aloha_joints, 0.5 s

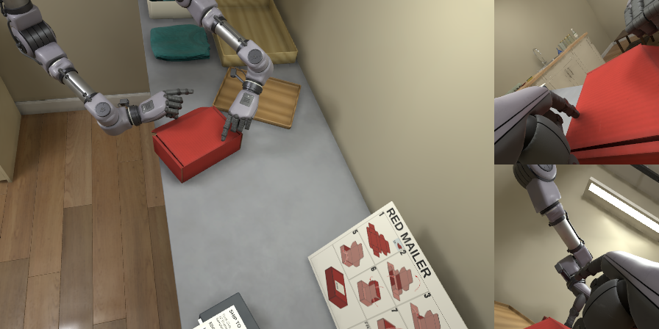R joints 2 -3 76 105 -62 -104, 463 20 113, 41 79 -45, 29 36 89, 69, tips 17 -9 124, 26 105 124, 5 44 74, -11 40 66, -27 37 60. L joints 43 -2 37 51 -67 -85, 627 86 79, 9 -25 -96, -32 91 -26, 69, tips 15 12 123, 25 -100 126, 5 -44 74, -11 -40 66, -27 -38 60. Torso joints 678. Base. Camera 1103 -559 986, -31 51 -80, 75 65 12
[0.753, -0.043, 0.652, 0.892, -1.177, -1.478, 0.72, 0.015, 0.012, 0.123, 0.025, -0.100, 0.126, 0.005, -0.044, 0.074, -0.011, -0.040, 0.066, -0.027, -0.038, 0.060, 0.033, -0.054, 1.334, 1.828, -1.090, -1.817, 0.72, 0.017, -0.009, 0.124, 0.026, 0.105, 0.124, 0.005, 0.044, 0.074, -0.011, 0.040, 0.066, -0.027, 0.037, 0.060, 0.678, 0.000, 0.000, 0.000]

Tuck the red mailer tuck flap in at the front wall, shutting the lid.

[0.756, -0.049, 0.636, 0.863, -1.166, -1.469, 0.56, 0.015, 0.012, 0.124, 0.024, -0.091, 0.128, 0.005, -0.044, 0.074, -0.011, -0.040, 0.066, -0.027, -0.038, 0.060, -0.100, -0.092, 1.559, 1.746, -1.078, -1.719, 0.79, 0.013, -0.016, 0.121, 0.026, 0.105, 0.124, 0.005, 0.044, 0.075, -0.011, 0.040, 0.067, -0.027, 0.037, 0.060, 0.677, 0.000, 0.000, 0.000]
